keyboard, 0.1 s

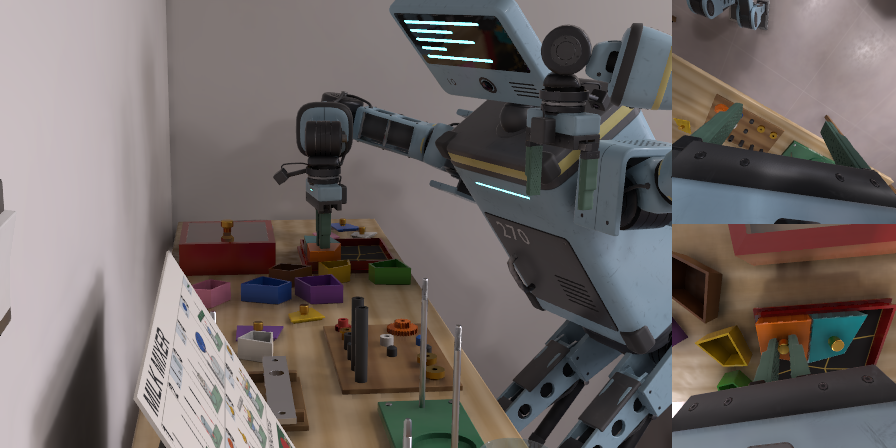R -23 480 1994, 0 100 0, -26 0 97, 15. L 327 279 1462, 0 100 0, 44 0 -90, 110. Base. Camera 537, 0 22 98, 100 -1 0

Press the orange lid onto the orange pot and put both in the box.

R> r1 x15
